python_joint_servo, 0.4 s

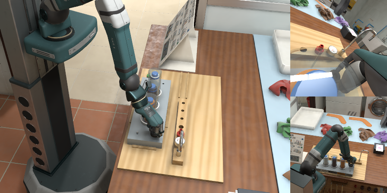R joints 16 50 115 -22 10, 576 -127 73, 4 9 -99, 91 -40 0, 17, tips 16 24 125, 16 68 125, 6 45 63. Torso joints 776. Base. Camera 923 -1009 1096, -31 68 -66, 90 43 3
arm.servo_j([0.280, 0.866, 2.007, -0.386, 0.170])
arm.gripper.move(0.017)
arm.move_thumb(0.016, 0.024, 0.125)
arm.move_index(0.016, 0.068, 0.125)
arm.move_middle(0.006, 0.045, 0.063)
torso.move(0.776)
base.move(0.000, 0.000, 0.000)

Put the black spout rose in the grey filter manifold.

arm.servo_j([0.281, 0.879, 2.002, -0.387, 0.179])
arm.gripper.move(0.002)
arm.move_thumb(0.017, 0.037, 0.122)
arm.move_index(0.016, 0.056, 0.123)
